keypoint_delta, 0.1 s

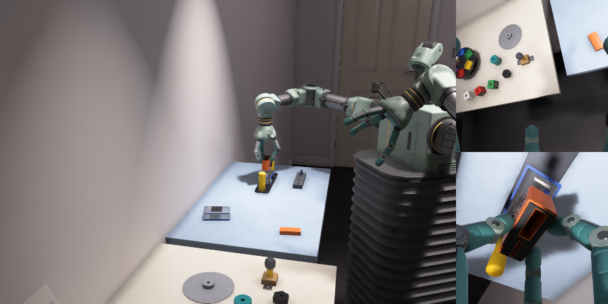R 155 567 1782, 1 100 0, -96 1 28, 36, tips 0 -29 146, 20 13 145, -20 13 145. L 358 306 1131, -77 63 4, 7 2 100, 142, tips 0 82 147, 71 -41 147, -71 -41 147. Base. Camera 1483, 0 29 96, 100 1 0

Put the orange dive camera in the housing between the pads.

R500506500488500504516500495t500507498i497496498m503496498 L500500500500500500500500500 B500500500
